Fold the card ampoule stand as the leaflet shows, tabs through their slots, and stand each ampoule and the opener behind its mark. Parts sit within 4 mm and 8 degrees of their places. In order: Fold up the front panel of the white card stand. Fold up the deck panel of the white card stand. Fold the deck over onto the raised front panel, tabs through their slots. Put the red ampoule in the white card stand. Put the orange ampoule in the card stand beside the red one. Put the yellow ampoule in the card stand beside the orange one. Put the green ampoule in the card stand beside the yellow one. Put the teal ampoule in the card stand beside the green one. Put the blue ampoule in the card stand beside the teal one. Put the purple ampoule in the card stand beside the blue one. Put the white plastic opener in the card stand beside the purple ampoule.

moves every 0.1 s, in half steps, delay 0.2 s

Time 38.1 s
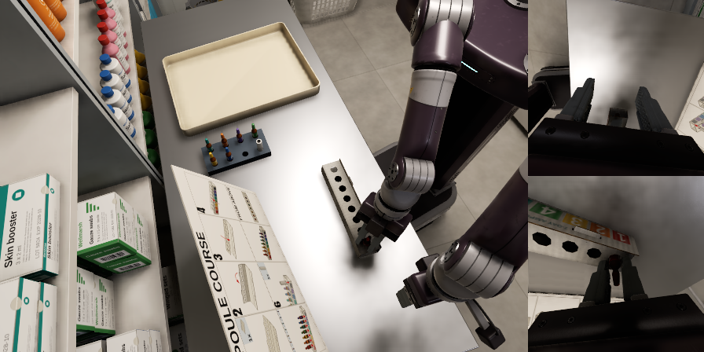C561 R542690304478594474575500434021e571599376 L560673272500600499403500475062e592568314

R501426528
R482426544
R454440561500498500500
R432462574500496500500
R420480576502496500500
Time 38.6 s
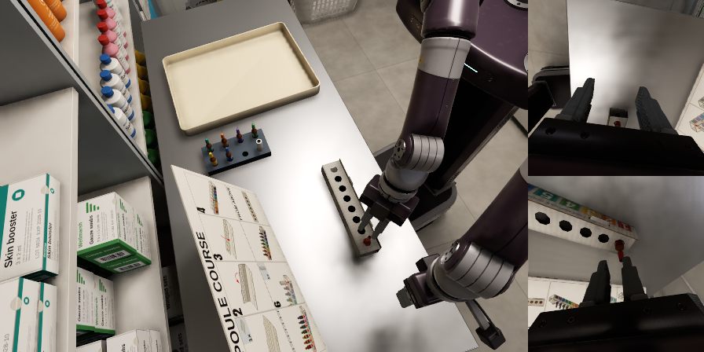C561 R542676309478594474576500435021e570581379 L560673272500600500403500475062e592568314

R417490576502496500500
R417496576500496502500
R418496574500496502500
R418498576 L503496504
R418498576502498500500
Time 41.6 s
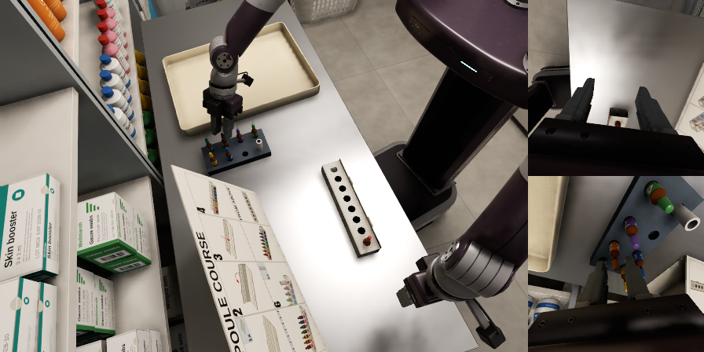C561 R455683383481594472584500446028e520589423 L560672272500600499403500475062e592568314

R500514498
R502504502
hold
hold
R502498502500500500485
hold
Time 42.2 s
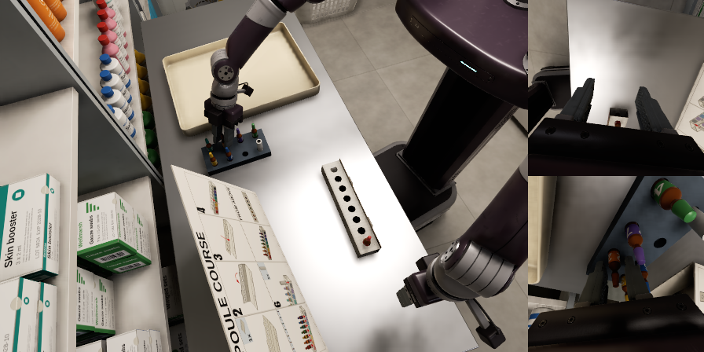C561 R454689381481594471584500446028e519598422 L560672272500600499403500475062e592568314

hold
hold
R502486502
R502464502
R506438499
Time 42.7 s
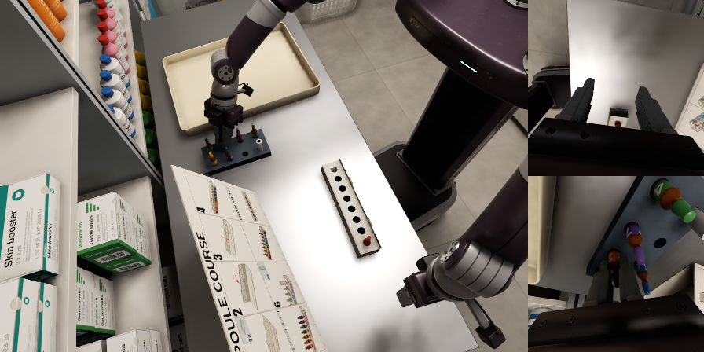C561 R455689381481594472584500446015e519598422 L560672272500600499403500475062e592568314

R511416496
R529412480500498498500
R552424462500494498500
R571448446500484500500
R582468436500474500500
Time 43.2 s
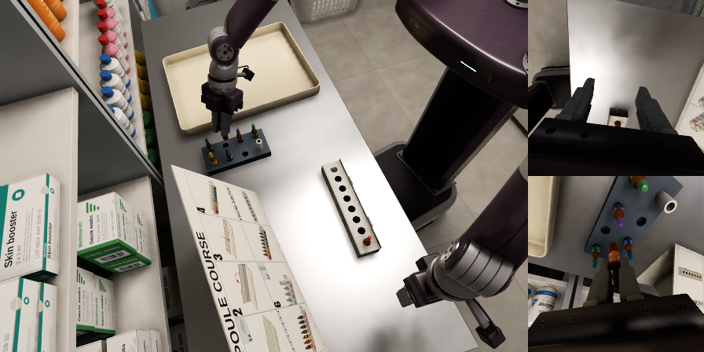C561 R458672378482594471584500446015e522583421 L560672272500600499403500475062e592568314

R587484433500470498500
R591492430500470498500
R592496428500472498500
R594500428500474498500
R594500428500476500500
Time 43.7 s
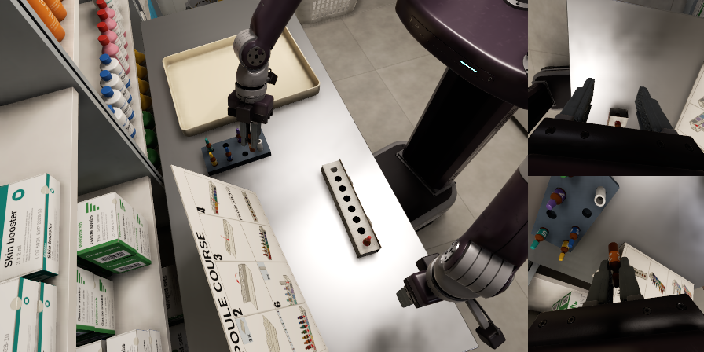C561 R480666361488594468594500467015e532570413 L560672272500600499403500475062e592568314

R592498428500476500500
R595498430500476498500
R593498430498476498500
R593498430498474498500
R593498430500474498500
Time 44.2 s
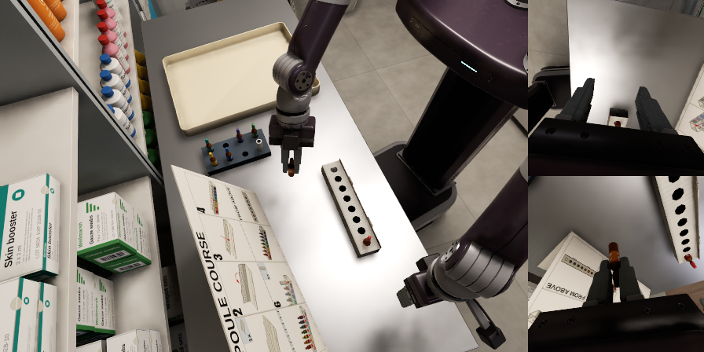C561 R504666341496594467599500489015e543568402 L560672272500600499403500475062e592568314

R591498432500474500500
R589500433498472500500
R586506435498472498500
R579514443498474498500
R568528451498480500500
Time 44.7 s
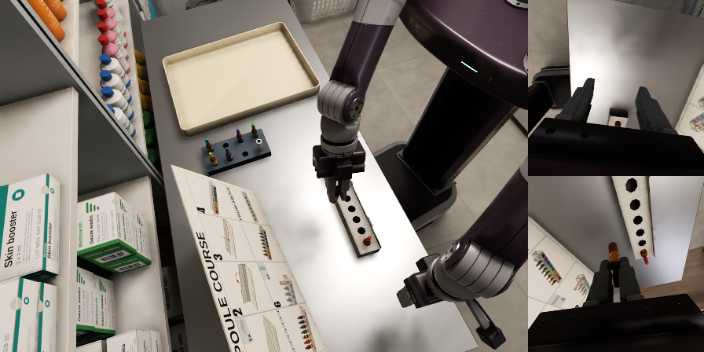C561 R528666322504594466599500513015e554571392 L560672272500600499403500475062e592568314

R556546459500490500500
R538554473
R516550487
R504536499
R501516504
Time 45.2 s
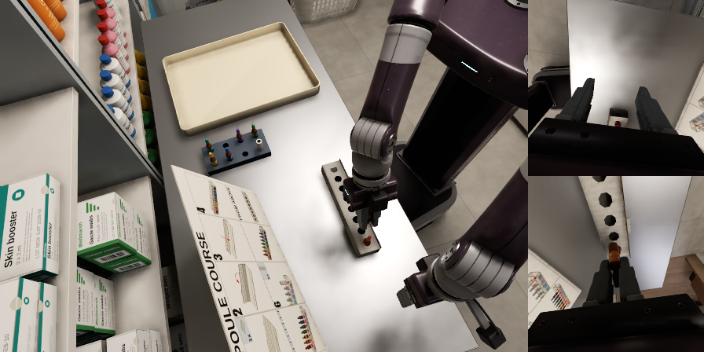C561 R543677311508594468597500525015e561582383 L560672272500600499403500475062e592568314

hold
R501498504498500500500
hold
hold
R500502502
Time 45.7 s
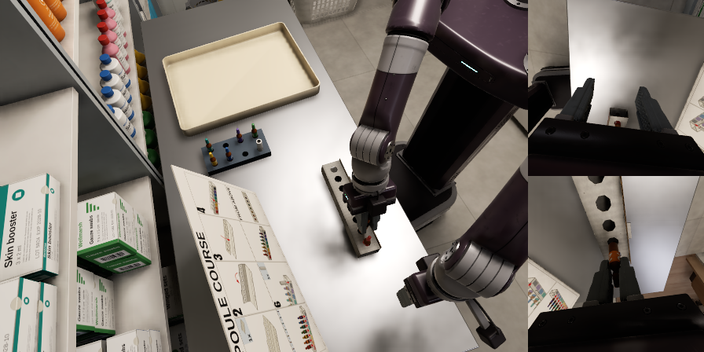C561 R543680311508594467597500525015e561586382 L560672272500600499403500475062e592568314

R501506504
R501508504
R501508504
R500510502
R500508502
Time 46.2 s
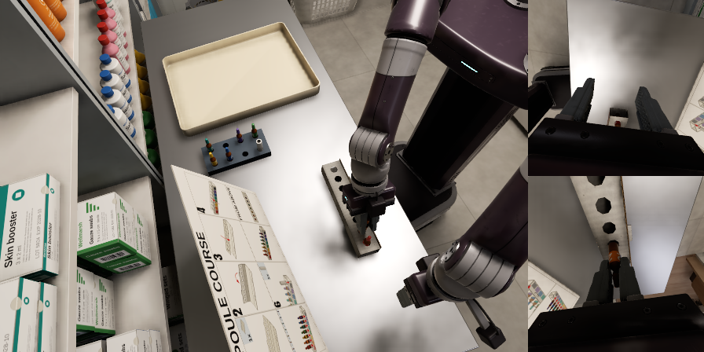C561 R543682311508594467597500525015e561587382 L560672272500600499403500475062e592568314

R501504504
hold
hold
hold
R500506502
R500516502
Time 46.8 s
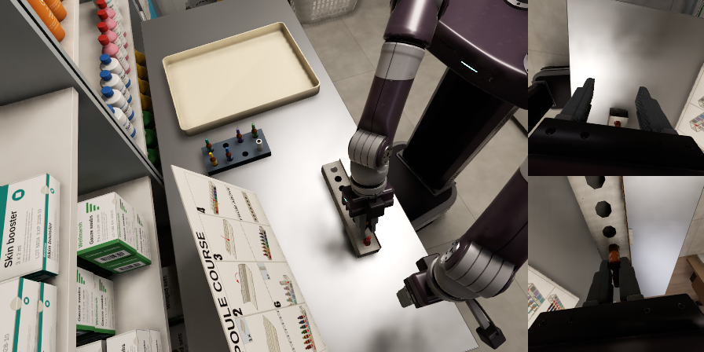C561 R543684311508594467597500525015e561589382 L560672272500600499403500475062e592568314

R500524502
R500522502
R503518504
R503512504
hold
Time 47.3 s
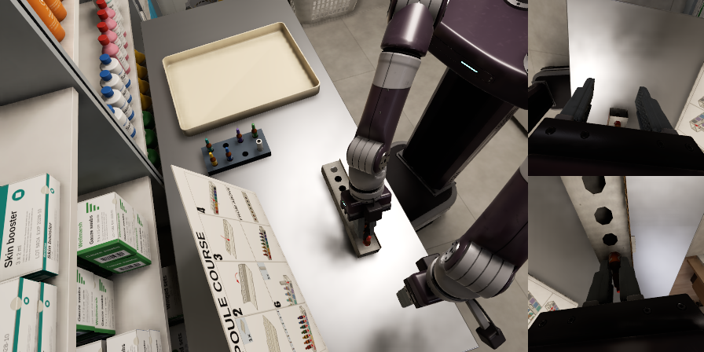C561 R543689311508594467597500525015e560593382 L560672272500600499403500475062e592568314

hold
hold
R500498502500500500506
hold
hold
hold
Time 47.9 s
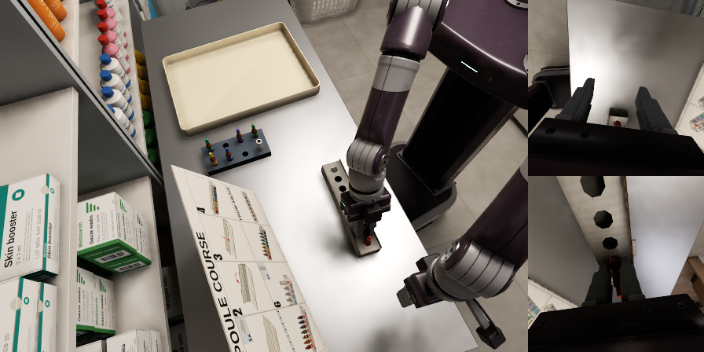C561 R543690311508594467597500525021e560595382 L560672272500600499403500475062e592568314

R499488506
R498470511
R493446518
R486428525
R470430536500502500500
